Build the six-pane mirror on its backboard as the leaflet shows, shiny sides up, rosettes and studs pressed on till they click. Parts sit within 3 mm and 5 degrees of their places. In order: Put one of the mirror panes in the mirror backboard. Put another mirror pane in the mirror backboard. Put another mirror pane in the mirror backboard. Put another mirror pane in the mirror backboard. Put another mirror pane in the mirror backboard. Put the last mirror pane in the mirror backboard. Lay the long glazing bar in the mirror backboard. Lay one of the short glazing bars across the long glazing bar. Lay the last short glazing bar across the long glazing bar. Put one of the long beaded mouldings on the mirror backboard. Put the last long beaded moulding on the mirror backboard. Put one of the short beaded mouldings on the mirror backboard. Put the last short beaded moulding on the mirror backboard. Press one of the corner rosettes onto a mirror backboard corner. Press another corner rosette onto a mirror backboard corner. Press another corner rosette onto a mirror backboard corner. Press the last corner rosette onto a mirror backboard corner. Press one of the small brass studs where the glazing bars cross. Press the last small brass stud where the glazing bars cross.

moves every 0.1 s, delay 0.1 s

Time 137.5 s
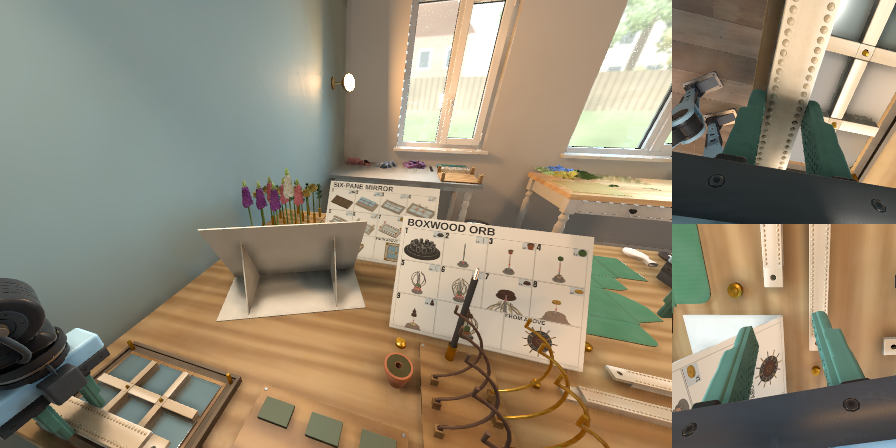C526 R644586314511599507483509402044e644551236 L399607298500600501528499596029e362554229 E486526

R511531479495509510500
R508528485496507507500
R504524491497504504500
R501520497
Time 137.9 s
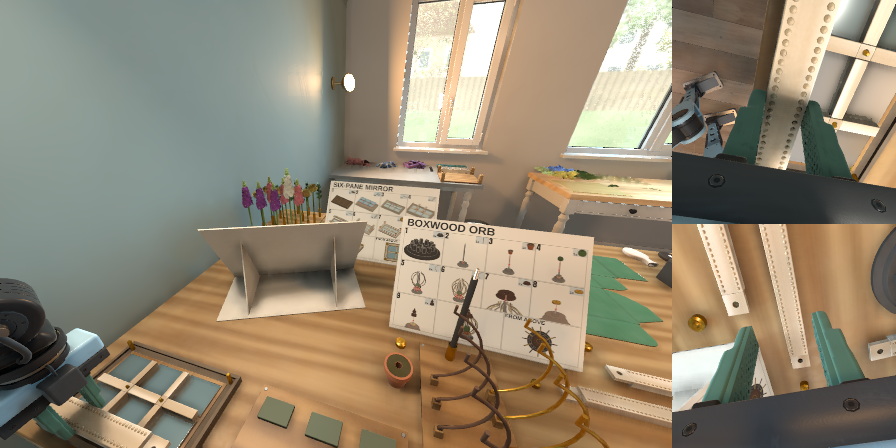C526 R648598308500600500472500404044e645553232 L399607298500600501528499596029e362553229 E486526

R500511500
R500503500
hold
hold
hold
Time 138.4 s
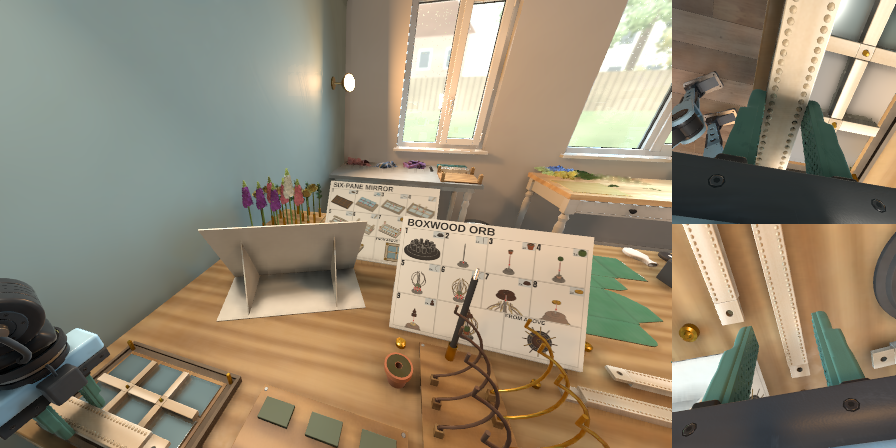C526 R648602307500600500472500404044e645553231 L399607298500600501528499596029e362553229 E486526

hold
hold
R501500500
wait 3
R500512500
R501525501
